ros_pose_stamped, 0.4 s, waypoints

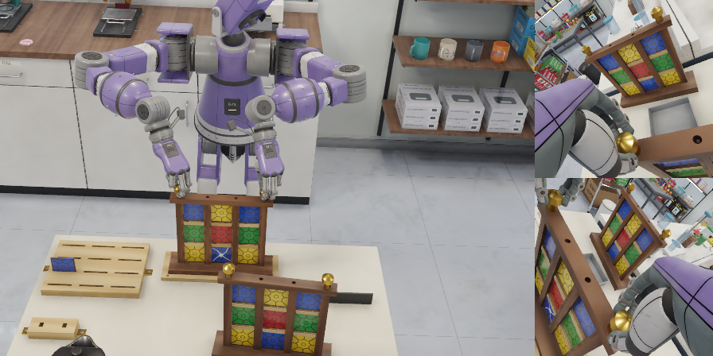R 558 -117 292, 0 0 -100, 82 57 0, 20, tips 15 29 124, 23 64 125, 6 64 125, -10 41 58. L 558 113 293, 1 0 -100, -94 -35 0, 20, tips 14 -29 124, 23 -65 125, 6 -64 125, -10 -41 58. Base. Camera 2001 85 1367, -81 2 -58, -1 100 5
right_pose: {position: {x: 0.5581, y: -0.1174, z: 0.2924}, orientation: {x: 0.465, y: 0.885, z: -0.003, w: 0.000}}
right_gripper: {position: 0.0199}
right_thumb: {thumb_x: 0.0154, thumb_y: 0.0290, thumb_z: 0.1241}
right_index: {index_x: 0.0233, index_y: 0.0640, index_z: 0.1254}
right_middle: {middle_x: 0.0057, middle_y: 0.0639, middle_z: 0.1251}
right_ring: {ring_x: -0.0100, ring_y: 0.0411, ring_z: 0.0578}
left_pose: {position: {x: 0.5580, y: 0.1134, z: 0.2926}, orientation: {x: -0.820, y: 0.572, z: -0.003, w: 0.000}}
left_gripper: {position: 0.0201}
left_thumb: {thumb_x: 0.0142, thumb_y: -0.0292, thumb_z: 0.1238}
left_index: {index_x: 0.0234, index_y: -0.0645, index_z: 0.1250}
left_middle: {middle_x: 0.0055, middle_y: -0.0641, middle_z: 0.1246}
left_ring: {ring_x: -0.0100, ring_y: -0.0411, ring_z: 0.0576}
base: {forward: 0.0000, left: 0.0000, turn_left: 0.000}

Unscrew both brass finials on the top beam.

right_pose: {position: {x: 0.5580, y: -0.1165, z: 0.2926}, orientation: {x: 0.110, y: 0.994, z: -0.001, w: 0.000}}
right_gripper: {position: 0.0061}
right_thumb: {thumb_x: 0.0176, thumb_y: 0.0508, thumb_z: 0.1170}
right_index: {index_x: 0.0217, index_y: 0.0523, index_z: 0.1218}
right_middle: {middle_x: 0.0054, middle_y: 0.0530, middle_z: 0.1203}
right_ring: {ring_x: -0.0100, ring_y: 0.0421, ring_z: 0.0558}
left_pose: {position: {x: 0.5580, y: 0.1134, z: 0.2926}, orientation: {x: -0.973, y: 0.230, z: -0.003, w: -0.001}}
left_gripper: {position: 0.0057}
left_thumb: {thumb_x: 0.0181, thumb_y: -0.0503, thumb_z: 0.1167}
left_index: {index_x: 0.0218, index_y: -0.0539, index_z: 0.1218}
left_middle: {middle_x: 0.0054, middle_y: -0.0555, middle_z: 0.1213}
left_ring: {ring_x: -0.0100, ring_y: -0.0417, ring_z: 0.0563}
base: {forward: 0.0000, left: 0.0001, turn_left: 0.000}
